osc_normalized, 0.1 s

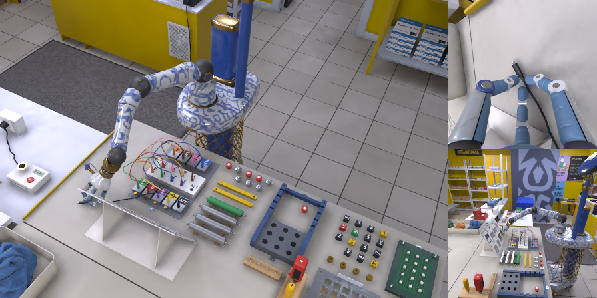R 789 -127 859, 54 -30 -79, -64 46 -62, 14, tips 0 -15 146, 13 7 147, -13 7 146. Base. Camera 1518 870 2382, -62 -31 -72, -49 87 4

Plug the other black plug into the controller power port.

[-0.001, 0.001, -0.008, 0.000, 0.000, 0.000, 0.81, 0.000, 0.000, 0.000, 0.000, 0.000, 0.000, 0.000, 0.000, 0.000, 0.000, 0.000, 0.000]
